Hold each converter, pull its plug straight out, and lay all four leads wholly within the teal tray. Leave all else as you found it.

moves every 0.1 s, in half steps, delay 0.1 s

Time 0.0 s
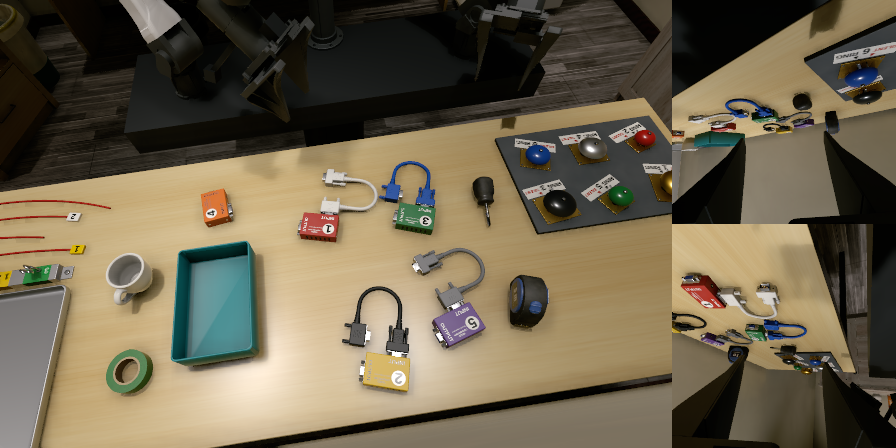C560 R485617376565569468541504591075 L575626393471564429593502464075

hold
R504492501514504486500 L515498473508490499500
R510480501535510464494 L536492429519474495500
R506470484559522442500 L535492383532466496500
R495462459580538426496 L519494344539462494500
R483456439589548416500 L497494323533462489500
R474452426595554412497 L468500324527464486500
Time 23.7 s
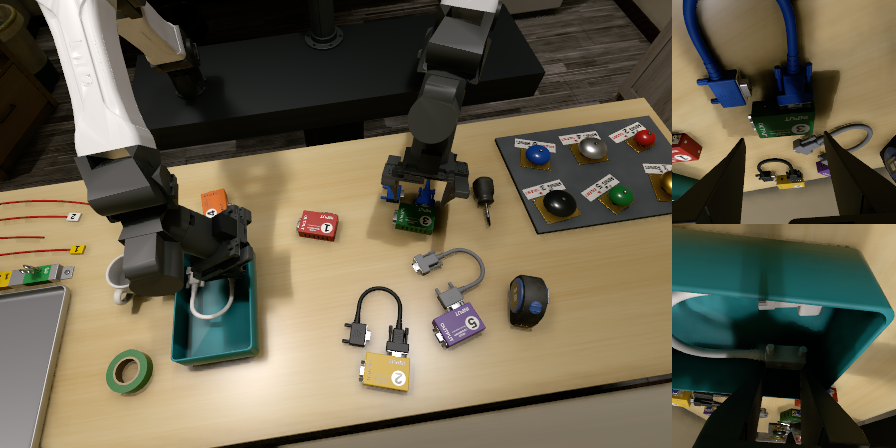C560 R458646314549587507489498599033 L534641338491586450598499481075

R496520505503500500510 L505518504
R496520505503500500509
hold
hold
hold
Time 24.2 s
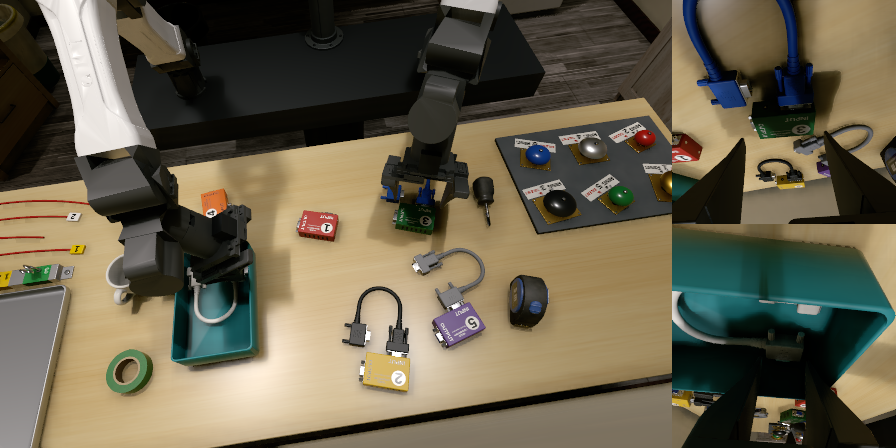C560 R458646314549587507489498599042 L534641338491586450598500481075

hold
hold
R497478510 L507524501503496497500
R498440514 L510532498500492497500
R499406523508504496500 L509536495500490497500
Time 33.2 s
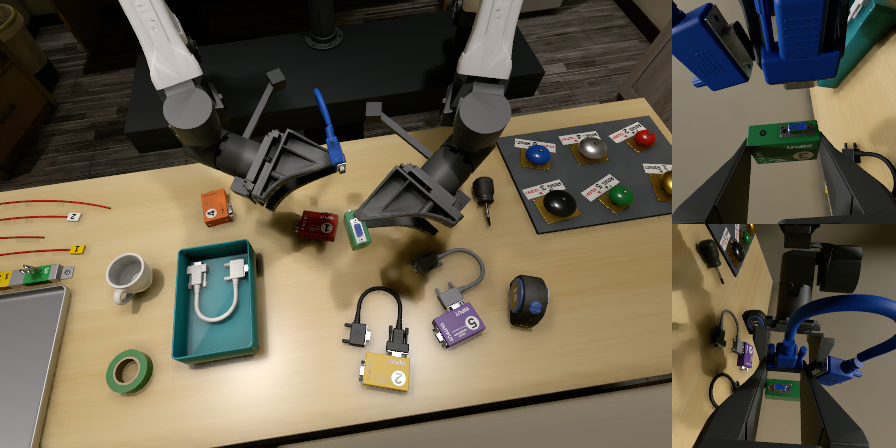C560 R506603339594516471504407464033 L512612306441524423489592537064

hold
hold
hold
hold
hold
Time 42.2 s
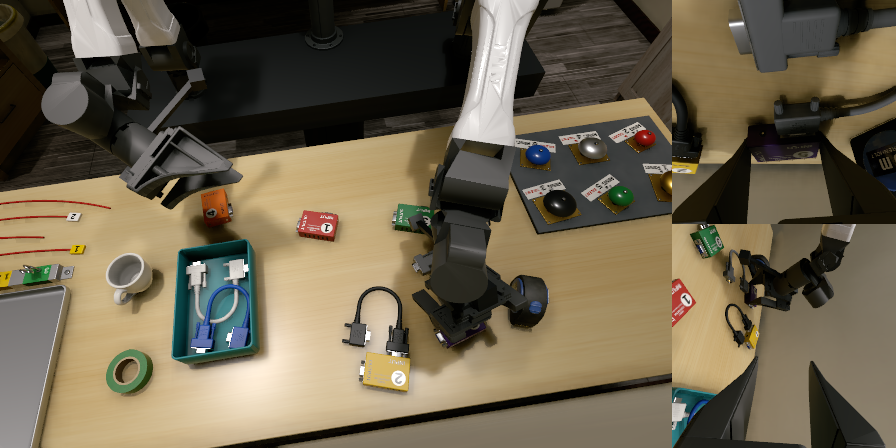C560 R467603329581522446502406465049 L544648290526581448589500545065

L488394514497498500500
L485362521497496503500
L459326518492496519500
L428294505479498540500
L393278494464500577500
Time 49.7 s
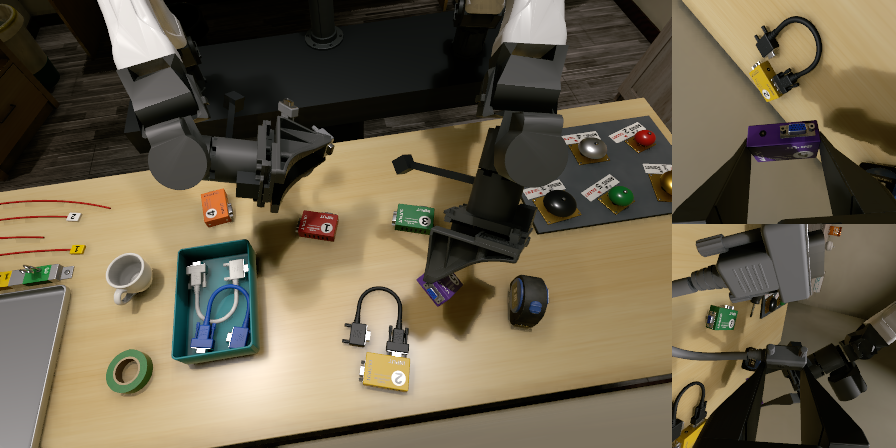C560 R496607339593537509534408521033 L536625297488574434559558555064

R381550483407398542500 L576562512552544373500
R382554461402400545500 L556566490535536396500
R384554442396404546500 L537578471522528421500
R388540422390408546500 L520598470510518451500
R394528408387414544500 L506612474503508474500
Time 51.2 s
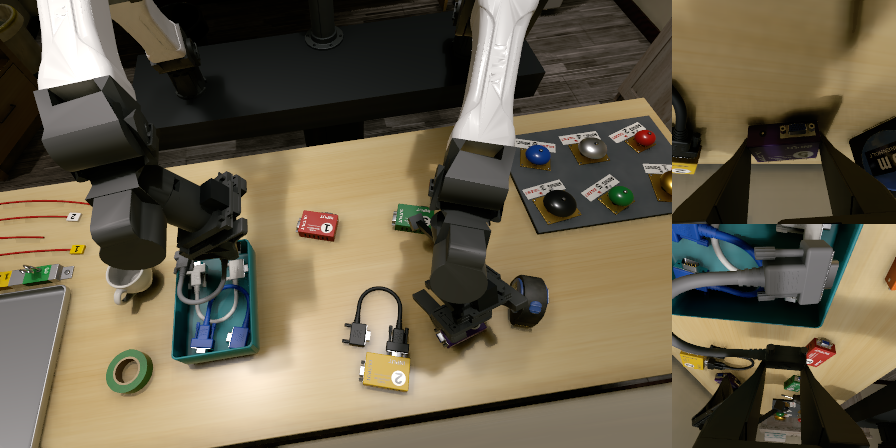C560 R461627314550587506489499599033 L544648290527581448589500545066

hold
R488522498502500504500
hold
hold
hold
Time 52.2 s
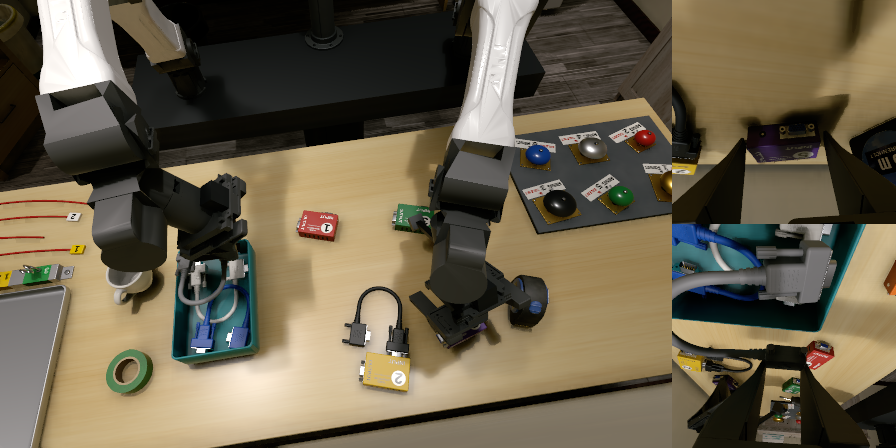C560 R461628314549587507489499599033 L544648290527581448589500545075

R494574492496498502500 L490402518500502497500
R482588490 L481366513494506500500
R475590487 L450338479477526502500
R472588487 L414330444464550506500
R474578491497500500500 L378378421456576505500
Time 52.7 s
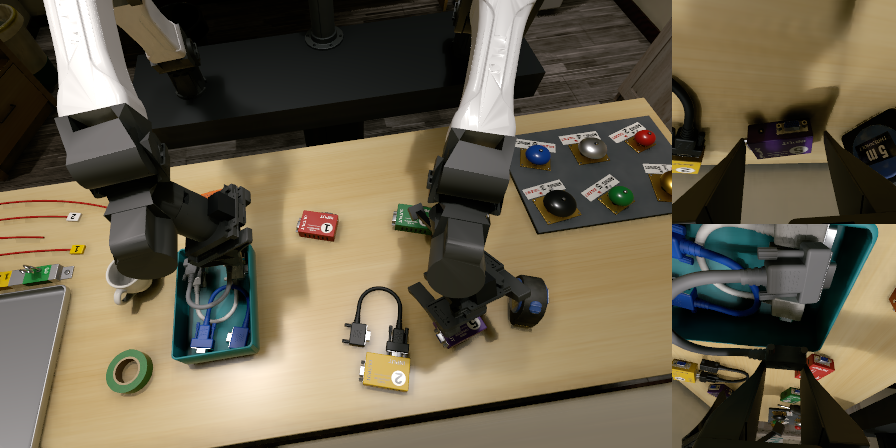C560 R461636314549587507488498599033 L543643293527583451590497544075

R479568498499500502500 L353444413459594502500
R485556503502500501500 L345496420463598498500
R491546505 L356524431470590496500
R492536506 L386552443478570495500
R492530506503500503500 L421570454488548495500
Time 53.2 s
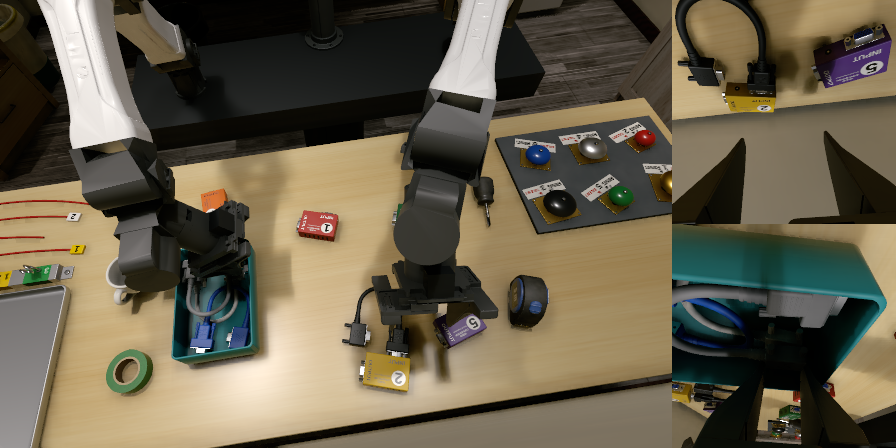C560 R458645314549587507489498599033 L524630282501571430600503505075

L456568468495528496500
L478554476498514499500
L489534483
L492518485497504500500
hold
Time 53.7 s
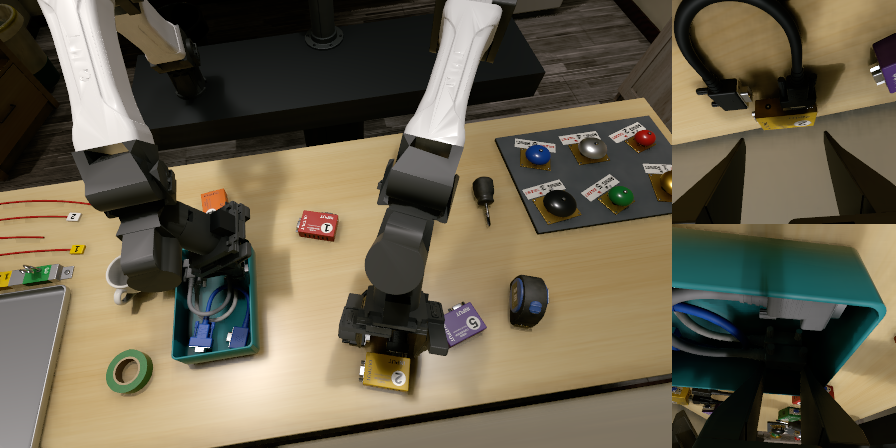C560 R458646315549587507489498599033 L515640277490569429599501487075

hold
L495516493
hold
hold
R492524504503500503510
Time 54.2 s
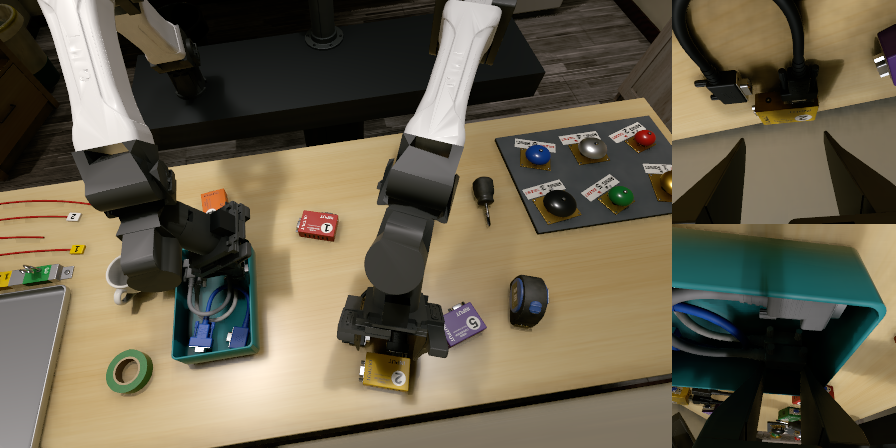C560 R458646315549587507489498599033 L515638276489568428599502487075

R492524504503500503509
hold
hold
hold
hold
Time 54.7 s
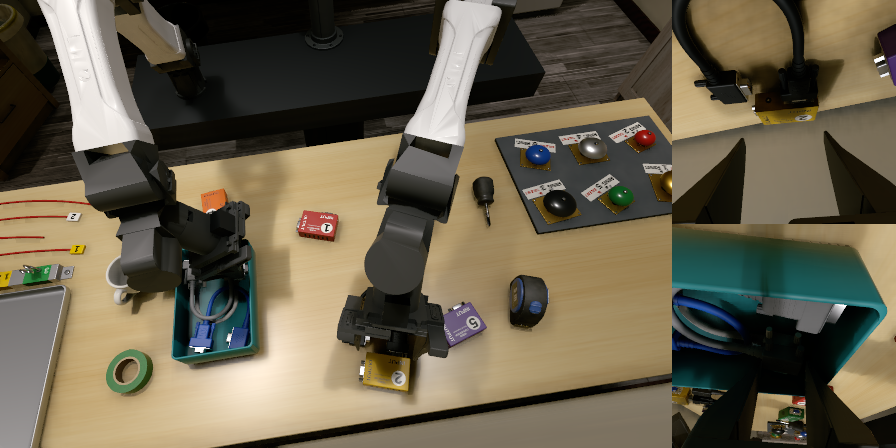C560 R458646315549587507489498599042 L515638276489568428599502487075

R491482508 L508528494501496498500
R493442512502500501500 L521532491503488500500
R495410519507504498500 L528538492504486498500
R501384524515510494500 L531544492507486498500
R514376527534532481500 L524540487503486500500
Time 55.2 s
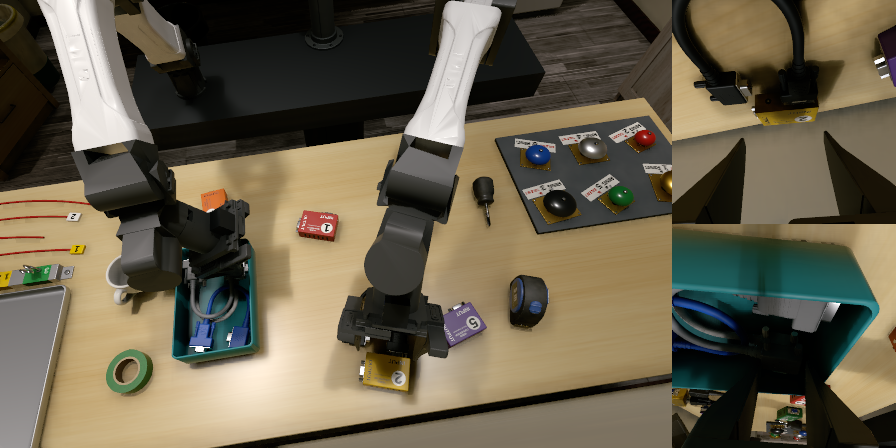C560 R457645316549587509489496599042 L516639276490568427599502488075

R526384535557558467503 L520534480497490500500
R530402539575578451500 L515538482
R530416539587592443500 L510544482
R530420530588596438500 L507552482
R531416516584596435500 L507558485
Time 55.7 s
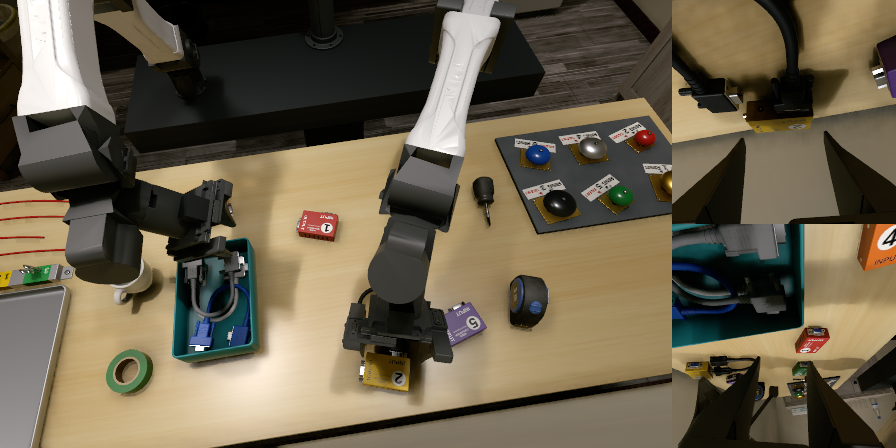C560 R459627319563576512511475596045 L517641274492568427600502491075

R532416506579594434500 L509552486
R530418502578592432503 L509542486
R524406494574592431500 L509532486
R517392483568592432500 L509530489499494502485
R511380481565590429500
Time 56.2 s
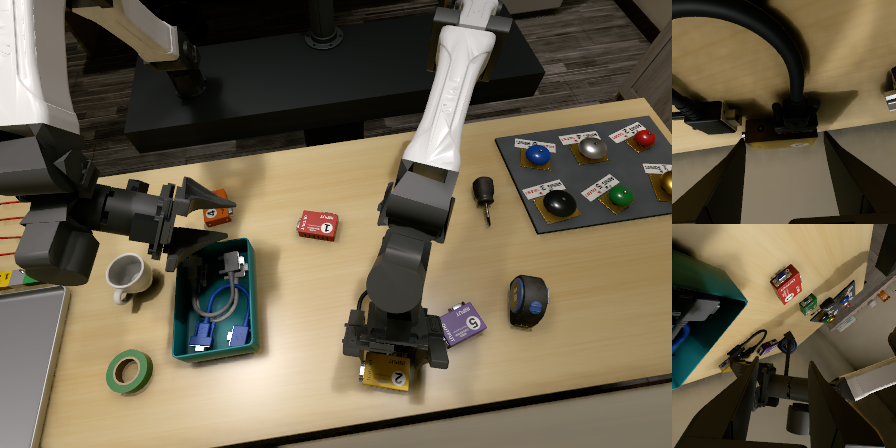C560 R461620323587550501540429558048 L517646274492568427600502491075

R506376484565588429500
R501382490566588428500
R498392496566588430503 L511534496503494500495
R496408502563580438500
R496426505558572447500
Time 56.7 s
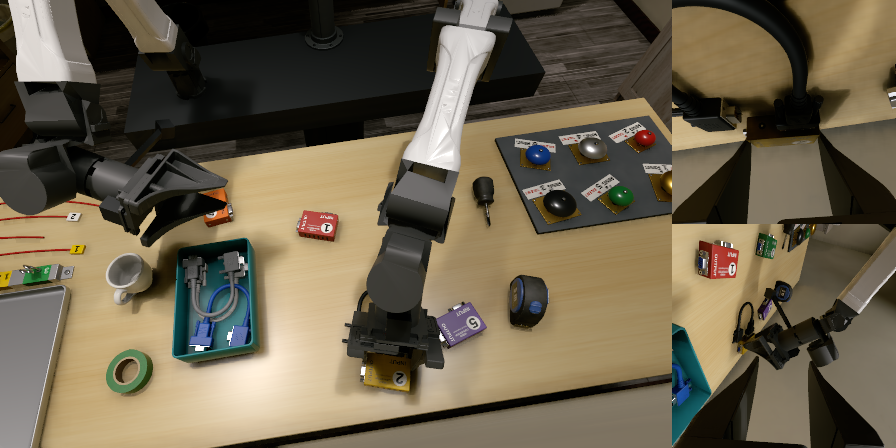C560 R462609326591527469529404501048 L517646273492567426600502491064

R500446506546556461500
R504464508536540473500 L513534497
R506480508
R505488507512514492500
R506494505
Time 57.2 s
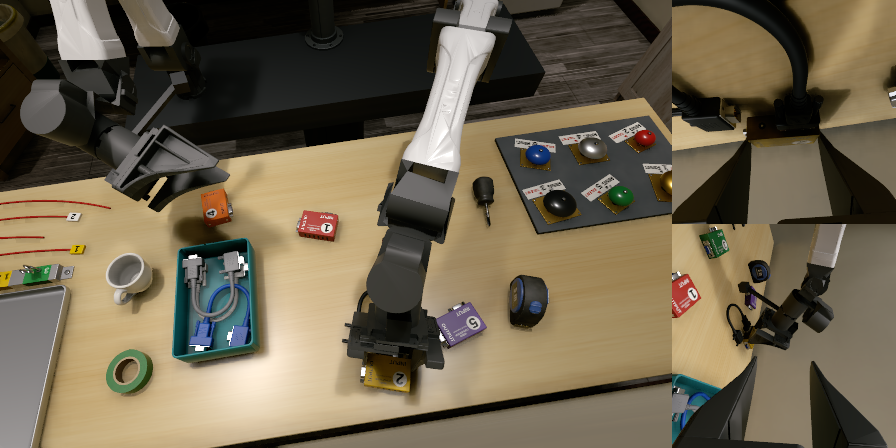C560 R463603330584520449503406467051 L517646273492567426600502491064

hold
hold
L513534497503496500511
hold
hold
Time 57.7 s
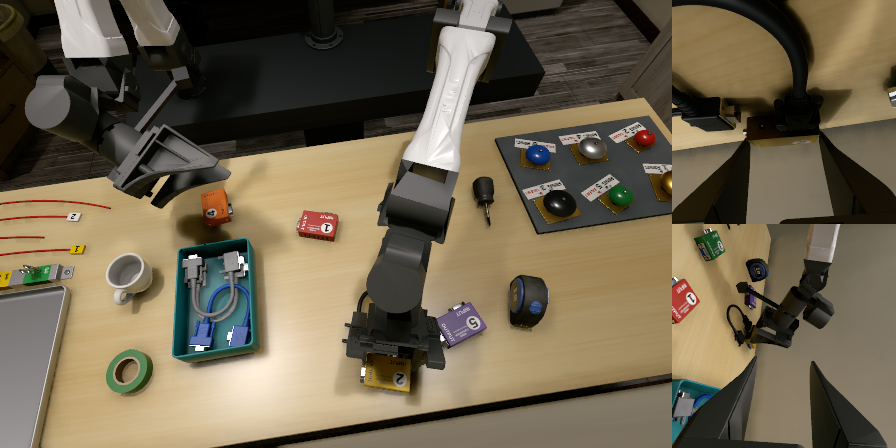C560 R463603330583521448501406465051 L517646273492567426600502491075

hold
L512514502
L515484510504498498500
L514462517505500497500
L515450523505504497500
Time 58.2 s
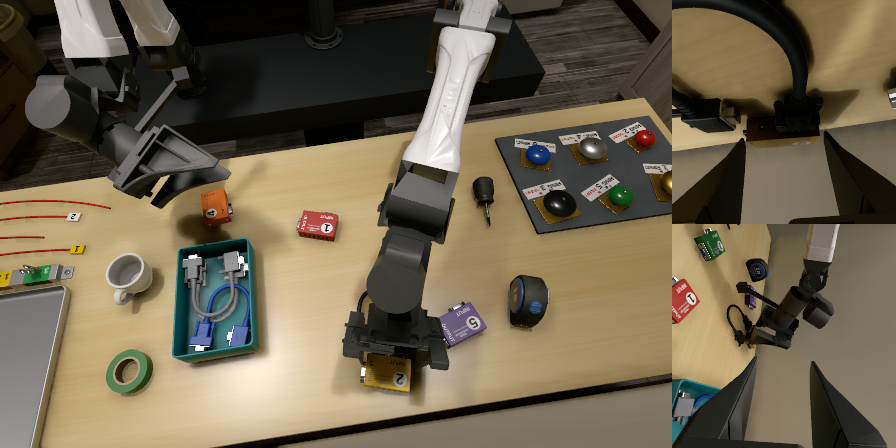C560 R463603330583521448501407465051 L517646273492567426600502491075

L515440523505504497500
L511428517
L506426508497504500500
L506436502
L505454504
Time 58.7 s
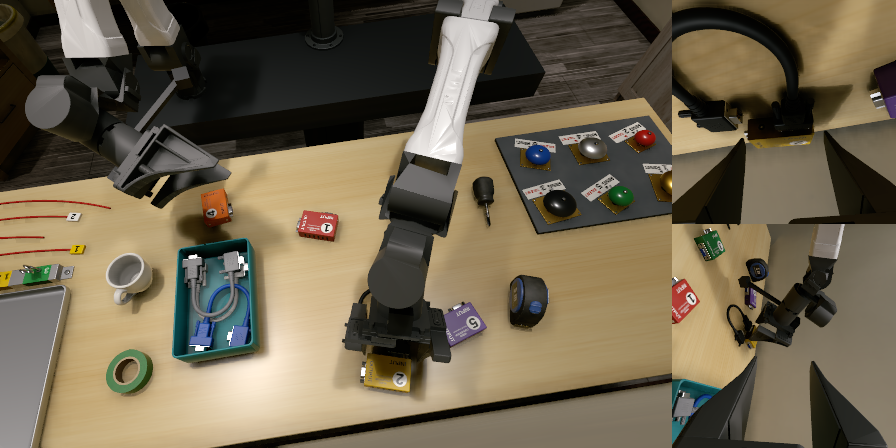C560 R463603330583521448501407465051 L518643276493570429600501491075

hold
hold
L505472504500504500500
hold
hold
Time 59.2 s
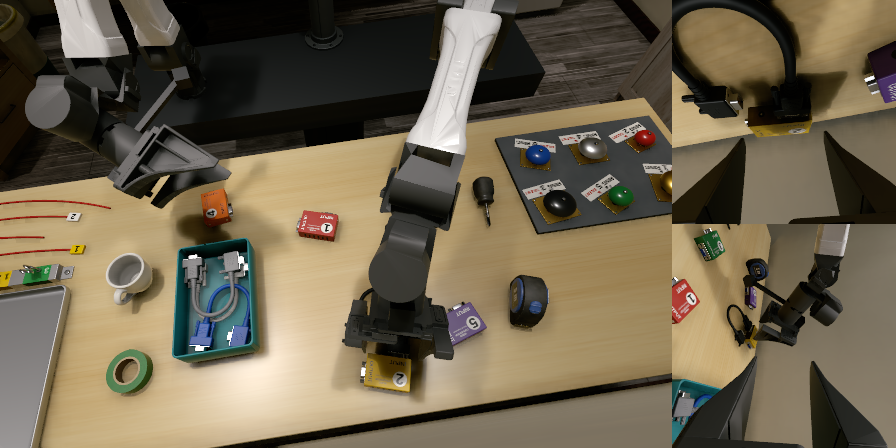C560 R463603330583521448501407464051 L518641276493570428600501490075

L500498500502500501500
L497522497503498503500
L492528488499498504500
L490528478495498506500
L491542477
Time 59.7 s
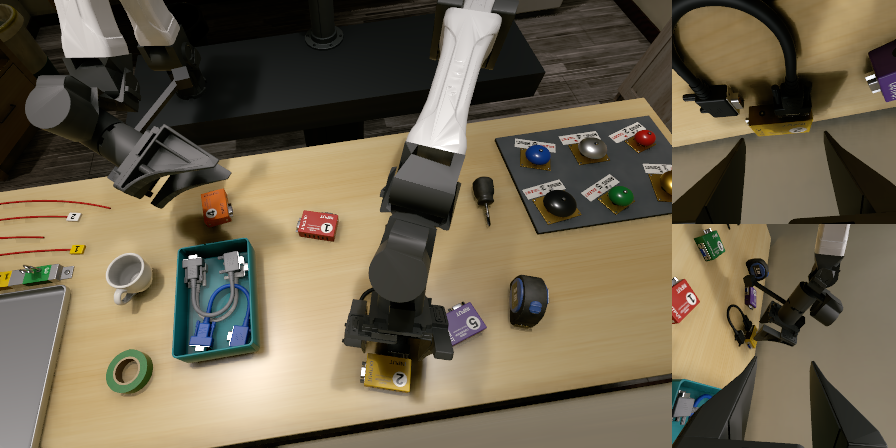C560 R463603330583521448501407464051 L517641276492569428599501490075

L493556481
L494558485
L496550489
L496538489
L496526489
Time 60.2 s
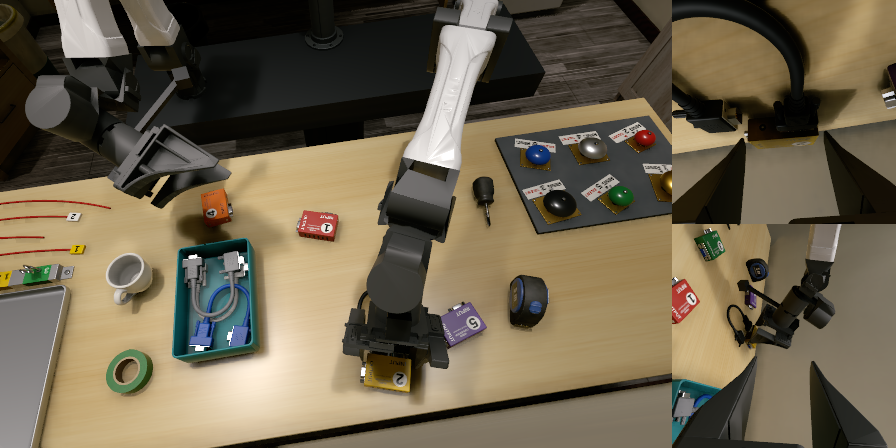C560 R463603330583521448501407464051 L517647274492569428600501490075

hold
L498526493500498503500
L498528496
L500528497503498503485
hold
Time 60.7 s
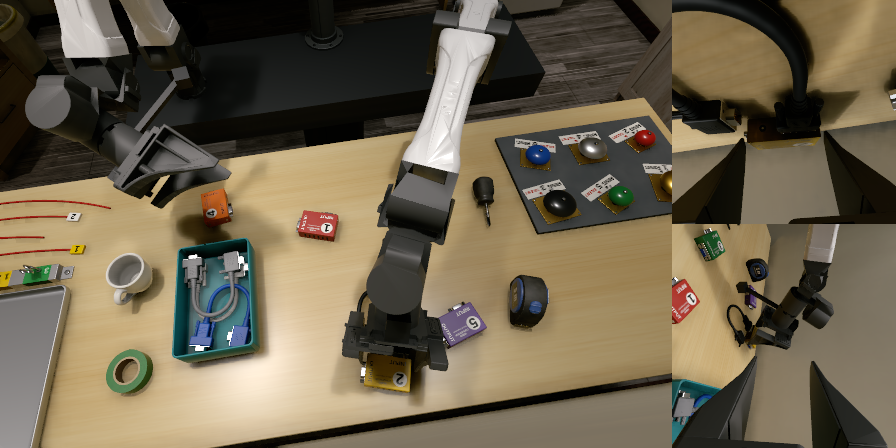C560 R463603330583521448501407464051 L516647273491567427600502490075

hold
hold
L500526503503498503495
hold
hold
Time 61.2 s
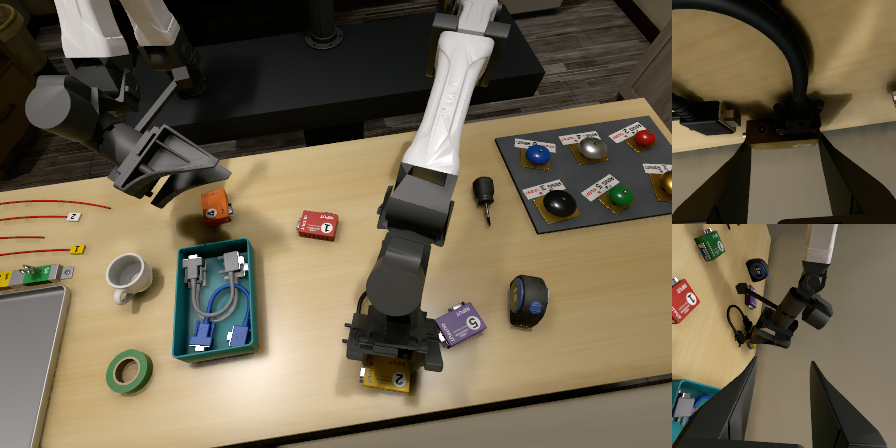C560 R463603330583521448501407464051 L516647273491567426600502490064

hold
L495476503500498503490
L489430507496498505500
L488396514
L488362521496496505500
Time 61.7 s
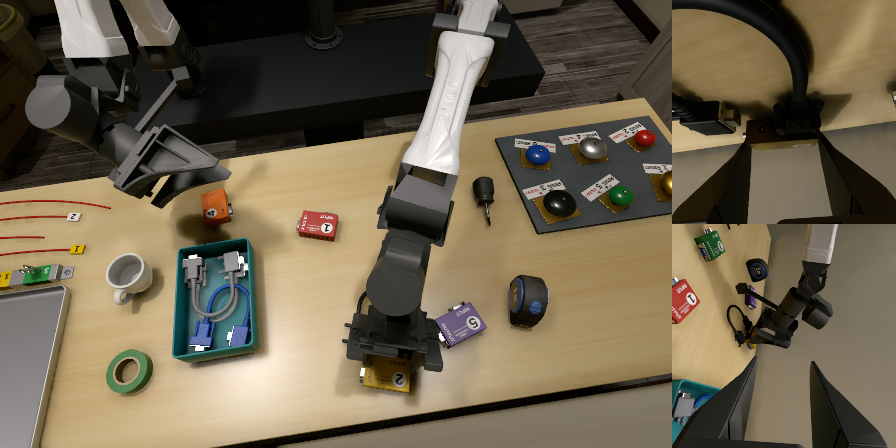C560 R463603330583521448501407464051 L516647273491567426599502490064

L478324523494494513500
L460288519487494528500
L443262515479488559500
L434254520478484591500
L430270540485480618500
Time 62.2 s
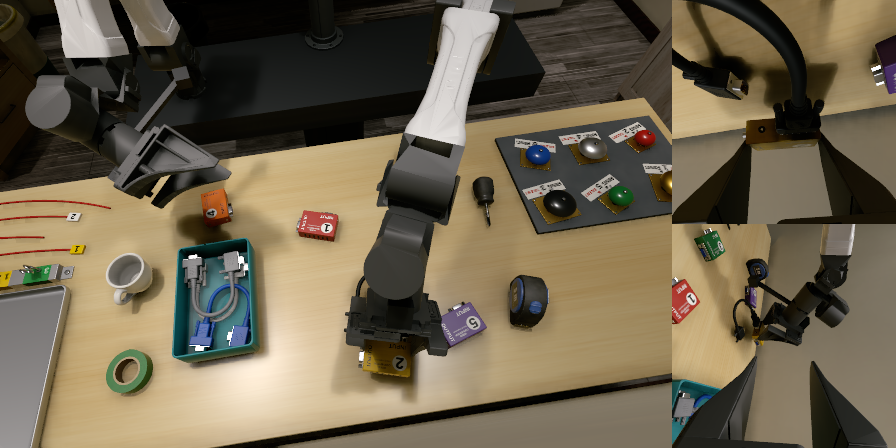C560 R463603330583521448501407464051 L514631278489569428599510494064

L428300557490476636500
L428330567497474644500
R506496502 L437354572504474647500
R522508492496508499500 L439362579507476647500
R544520485494512498500 L439356585507478647500
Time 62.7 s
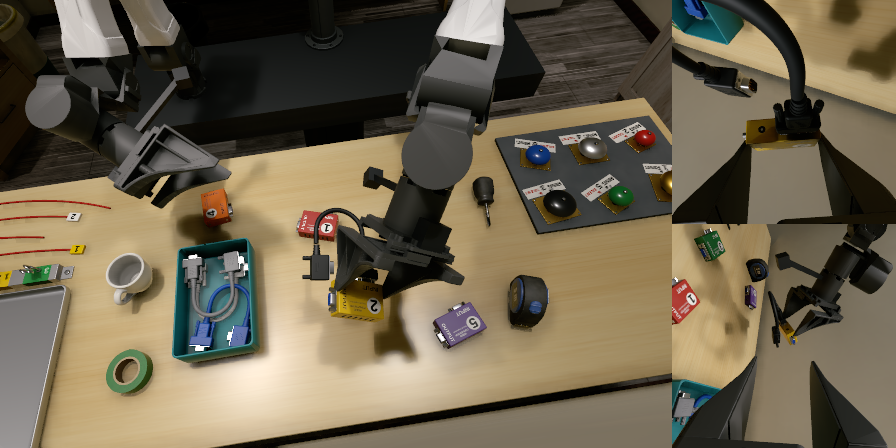C560 R463603330583521448501407464051 L506613291464558427579560508064

R573532488497512497500 L441346592504480644500
R593540489 L446338596501480639500
R595528486500510497500 L455342585497478625500
R588508480497508497500 L464358574494478610500
R568496479497506497500 L467380561492484587500
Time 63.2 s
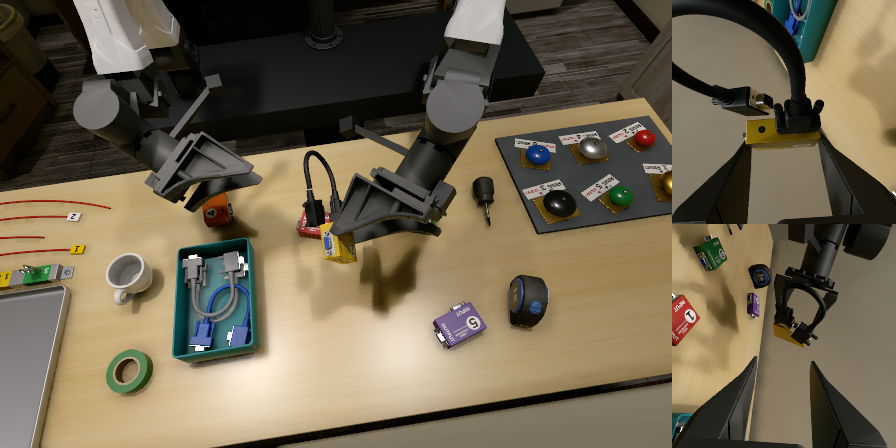C560 R475608331583521448501407464051 L501609309446539426524592531064

R548494480497504497500 L474402546493488564500
R532492480 L487420528491490545500
R519492484 L493428515490492528500
R510494488496502499500 L496430507
hold
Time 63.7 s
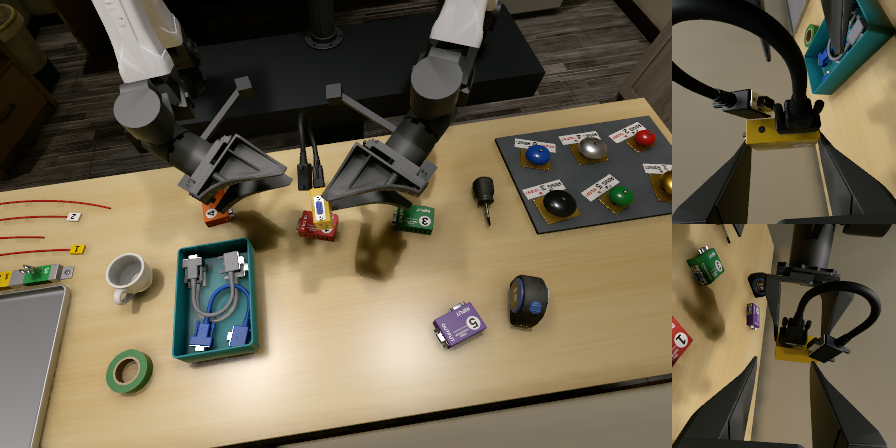C560 R485609331583520448501407464051 L496606318441527424494593537064

hold
hold
L495434503484500513500
R507494488
R515494482497502497500
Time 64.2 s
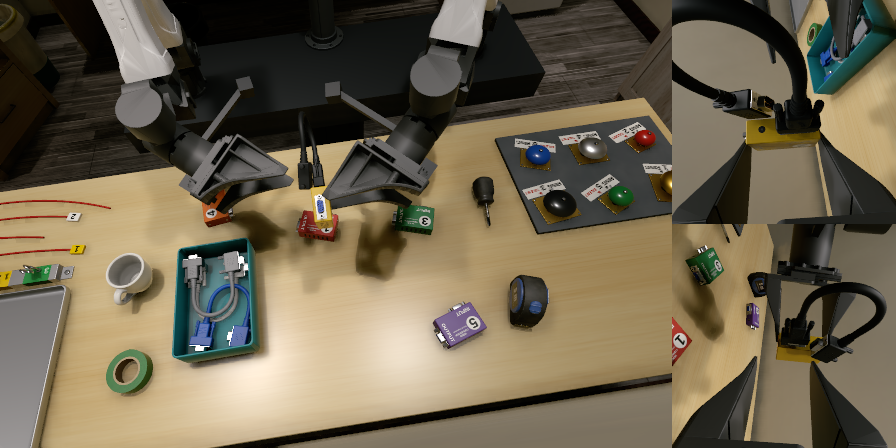C560 R485609331583520448500407464051 L497606318442527423492592537064

R525498474498502496500
R538504467500500494500
R547506463502500494500
R544492466
R540474471503502497500
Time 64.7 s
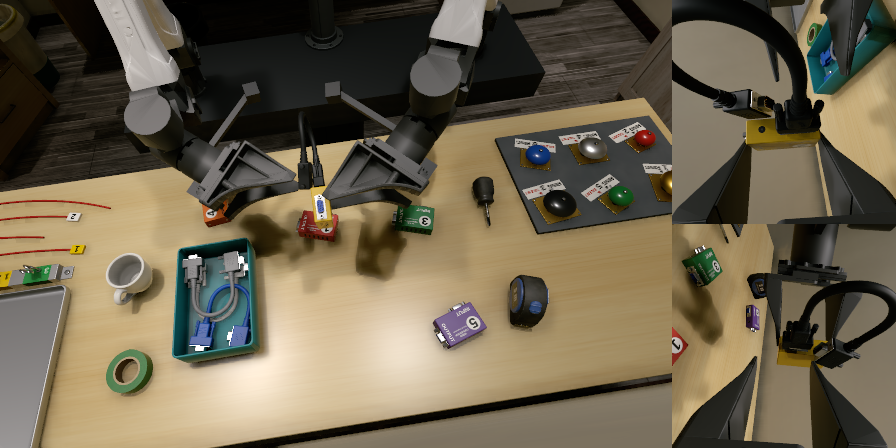C560 R488610328584520449500407463051 L497606318442527423492592537064

R536470476
R534482479
R531494485
R526502491503502500500
R521504491
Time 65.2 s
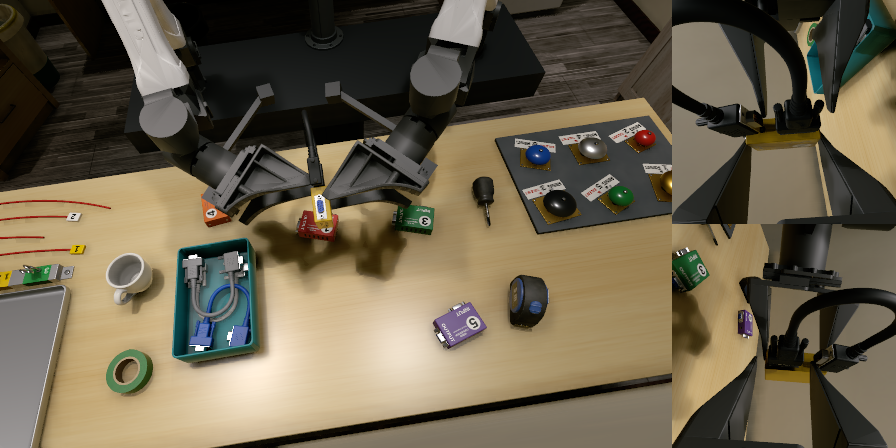C560 R495608326584519449499407464051 L497606318442527423492592537064

R515504492503500500500
R511504491
hold
hold
R509504492503502500475
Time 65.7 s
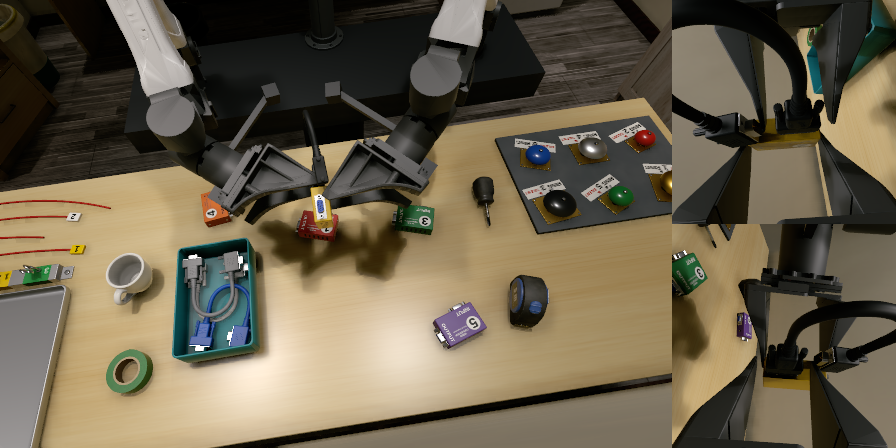C560 R496607326584519450499407464051 L497606318442526423492592537064

hold
hold
hold
hold
hold
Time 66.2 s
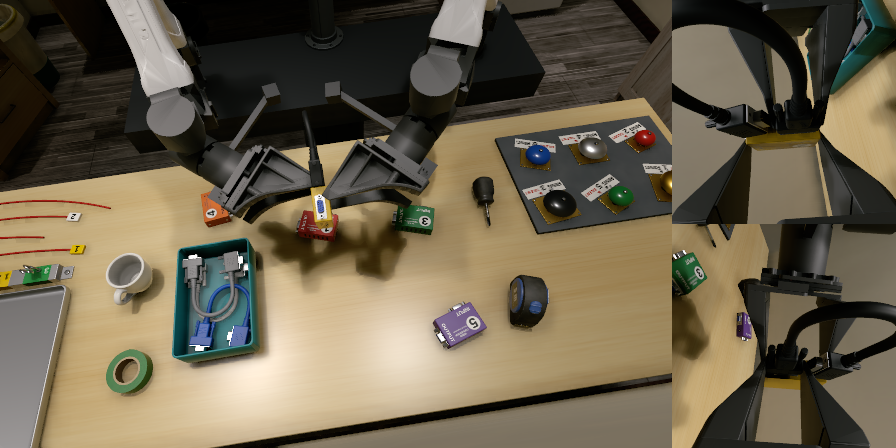C560 R496607325584519449499407464033 L497606318442526423492592537064

R513490522498486496490 L523470475492486504500
R521476549496474492500 L552500450497472495500
R529466574493460489500 L579518431499458489500
R534460596493450486500 L598530418502448486500
R540454614492440485500 L620540407501438483500
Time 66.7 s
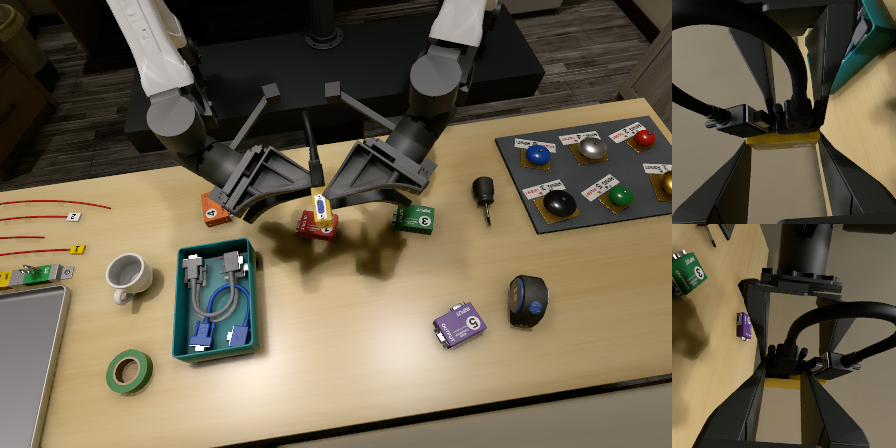C560 R497607326585518450499407464033 L498606318443527422492592538064

R542450630491432482500 L639548397502428479500
R544446644491426482500 L654554392504422477500
R545444655490420481500 L667560385503416474500
R545440664490416481500 L679566381505412473500
R546438672488412480500 L688570379504408470500
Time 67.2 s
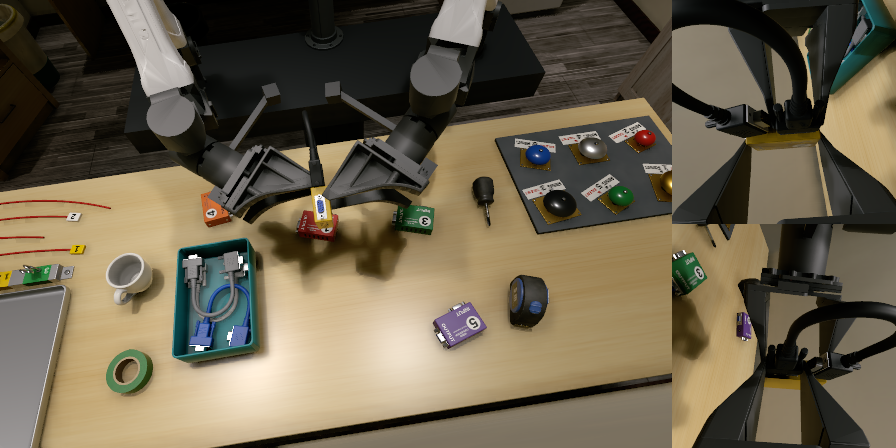C560 R497607326585518451499407464033 L498607317444528422492592538064

R546438672 L688570379
R545438671488412480500 L687566380504408470500
L653552409
R504462564
hold
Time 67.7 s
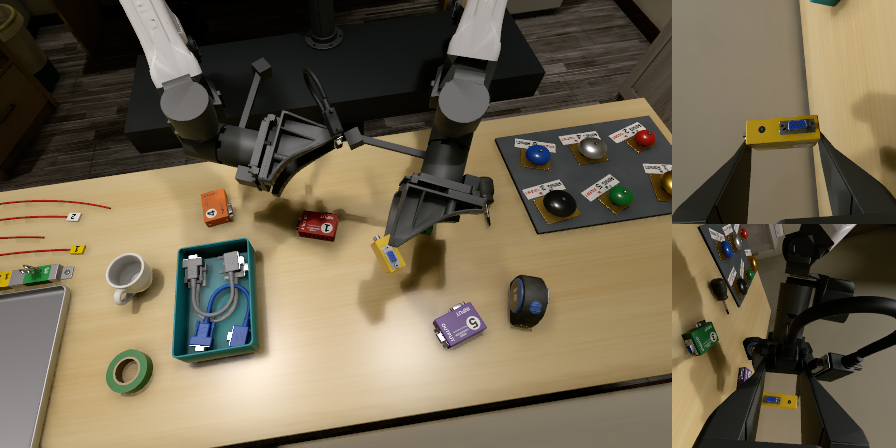C560 R503602345598511482504406466033 L522616303480536409489592539064

hold
hold
hold
hold
R483516504500494518500 L491528492506520471500
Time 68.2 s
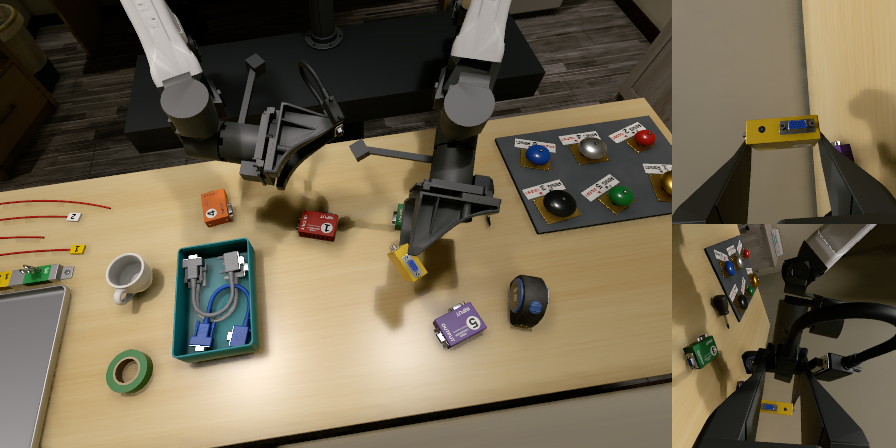C560 R503601347598510485505406466033 L523617303484536408489592538064

R464548496505494544500 L489562491515540442500
R432566485503492574500 L493578481521560413500
R398566469497490600500 L493582471520574392500
R367562450487486617500 L501576467518580385500
R343562438481482631500 L503568466515582379500
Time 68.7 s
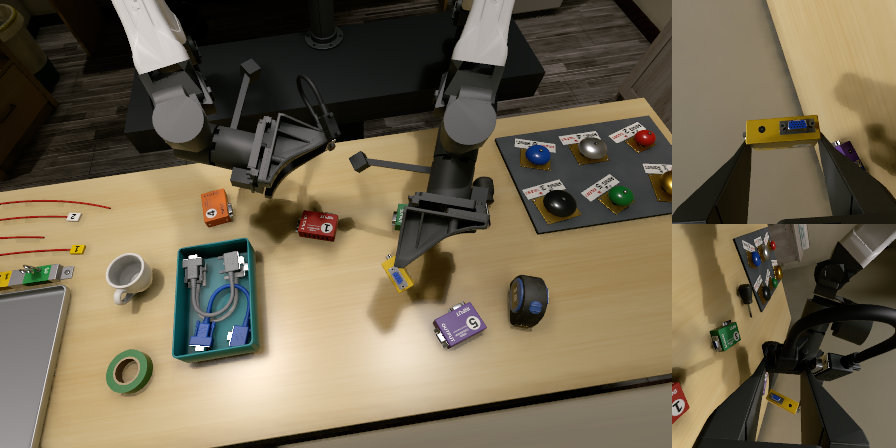C560 R497607340593535484528410468033 L522623298479547414526587542064

R327558425478482638500 L500564469515582379500
R325558410475486641500 L500564472518582376500
R330560401475488641500 L503564474518580376500
R335550395472490639500 L507564477519580375500
R344534384470492632500 L499562476515578379500
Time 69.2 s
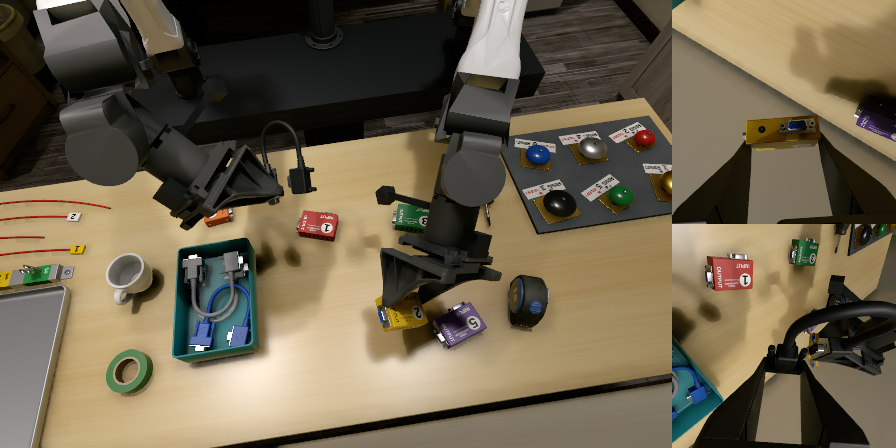C560 R478608321558576473576437486033 L521626288481561423579556524064

R353522376465496622500 L495562469512572390500
R367522370465500604500 L490574463505556413500
R381528368468502585500 L486588457499538439500
R396538378474502565500 L490608465497522463500
R407546390480502549500 L493618474498510480500
